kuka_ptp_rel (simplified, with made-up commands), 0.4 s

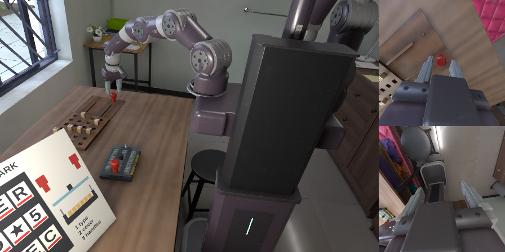R joints -5 3 9 136 0 32 5, 307 -167 279, 0 0 -100, 0 -100 0, 94. L joints 52 65 31 31 3 46 -14, 416 632 68, 12 8 -99, 65 -76 1, 44. Torso joints 784. Base. Camera -739 223 661, 84 1 -54, 8 -99 10

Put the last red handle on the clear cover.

R: PTP_REL {A1 0.08, A2 -0.02, A3 0.01, A4 0.03, A5 0.03, A6 -0.02, A7 -0.10}
L: PTP_REL {A1 -0.09, A2 4.03, A3 -1.37, A4 -1.75, A5 -0.65, A6 -1.01, A7 0.94}
